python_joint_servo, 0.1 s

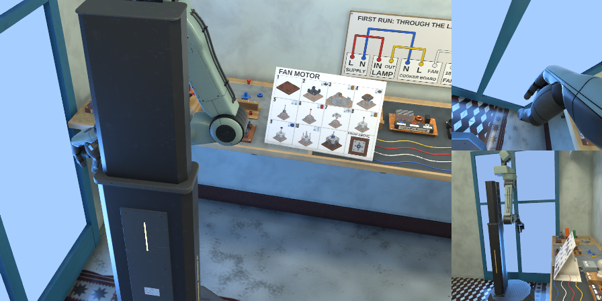R joints -88 -33 127 -14 -57 22, 114 283 139, 2 4 -100, 35 94 4, 15, tips 19 32 149, 20 80 150, 8 53 90, -13 48 79. Torso joints 826. Base. Camera -1166 -373 1183, 80 13 -58, 16 -99 1
arm.servo_j([-1.537, -0.573, 2.211, -0.249, -0.992, 0.387])
arm.gripper.move(0.015)
arm.move_thumb(0.019, 0.032, 0.149)
arm.move_index(0.020, 0.080, 0.150)
arm.move_middle(0.008, 0.053, 0.090)
arm.move_ring(-0.013, 0.048, 0.079)
torso.move(0.826)
base.move(0.000, 0.000, 0.000)

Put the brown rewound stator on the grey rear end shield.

arm.servo_j([-1.535, -0.570, 2.210, -0.246, -0.995, 0.384])
arm.move_thumb(0.020, 0.032, 0.149)
arm.move_index(0.020, 0.080, 0.149)
base.move(0.049, 0.002, 0.098)
